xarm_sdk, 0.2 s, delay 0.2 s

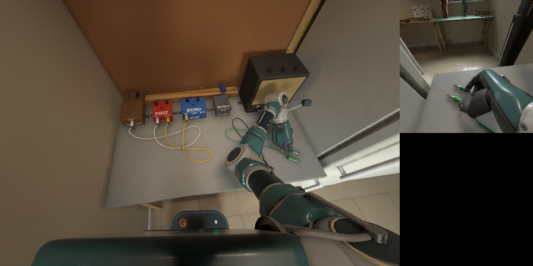R 413 -424 52, -16 -59 -79, -96 30 -2, 13, tips 15 27 124, 15 66 125, 7 44 74, -10 40 66, -22 39 59. Base. Head -1 59. Camera 122 -5 669, 51 -1 -86, -2 -100 0
arm.set_servo_cartesian([413.4, -423.8, 51.8, -178.3, -38.1, -108.2])
arm.set_gripper_position(113)
arm.move_thumb(15.0, 27.1, 124.2)
arm.move_index(15.3, 66.1, 125.5)
arm.move_middle(6.7, 43.6, 74.3)
arm.move_ring(-9.9, 40.4, 65.6)
arm.move_little(-21.6, 39.2, 59.2)
base.move(0.0, 0.0, 0.0)
head.move(-1.3, 59.0)

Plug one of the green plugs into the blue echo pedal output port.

arm.set_servo_cartesian([413.2, -423.1, 48.5, -178.7, -37.9, -109.2])
arm.set_gripper_position(111)
arm.move_thumb(15.2, 27.1, 124.1)
arm.move_index(15.2, 66.1, 124.8)
arm.move_ring(-10.0, 40.5, 65.2)
arm.move_little(-21.4, 39.3, 59.3)
base.move(-0.2, 0.0, 0.0)
